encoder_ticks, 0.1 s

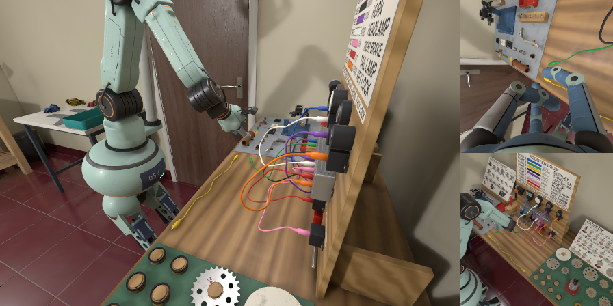R joints 7 15 125 -108 -52 -133, 420 133 1006, 21 72 -66, -27 -61 -75, 29, tips 0 28 103, 17 10 147, -17 9 146. Torso joints 268. Base. Camera 658 -554 1305, -35 80 -48, 92 38 -4
2128,2213,3469,820,1456,539,29,0,28,103,17,10,147,-17,9,146,268,0,0,2048

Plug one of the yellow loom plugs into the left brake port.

2100,2289,3463,773,1442,411,28,0,28,102,17,10,147,-17,9,145,268,0,0,2048
